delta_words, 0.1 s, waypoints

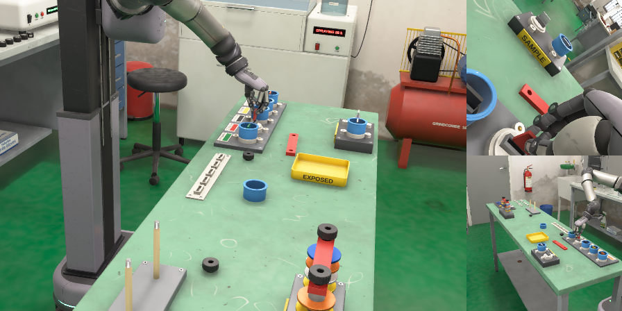R 93 503 1470, 3 100 -2, 95 -4 -30, 0, tips 13 34 104, 20 46 105, 5 47 105, -8 36 47. Base. Camera 576, 3 40 92, 100 -6 0

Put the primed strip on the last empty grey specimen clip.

R down 11 tipaway 0t502515494i498492497m500493497r500500500 B500501500
